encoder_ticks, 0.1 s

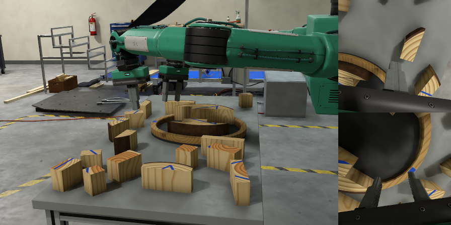R joints 86 18 -82 89 -97 87 -74, 628 9 109, 10 12 -99, 58 80 16, 50. L joints 100 37 -99 77 102 -94 -51, 676 251 141, -11 0 -99, 99 -1 -11, 0. Torso joints 570. Camera 243 1321 441, 28 -92 -27, -96 -28 -3
3029,2255,1110,3055,943,3043,1203,50,3187,2464,919,2929,3213,983,1473,0,570

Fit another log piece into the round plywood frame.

3032,2257,1108,3036,941,3049,1227,50,3182,2469,919,2926,3203,996,1459,40,570
